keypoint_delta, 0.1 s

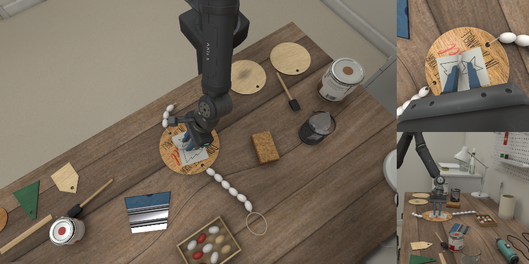R -73 790 270, -40 90 -17, -38 0 93, 23. Camera 811, -4 93 37, 100 5 0

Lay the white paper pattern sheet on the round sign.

R500488500
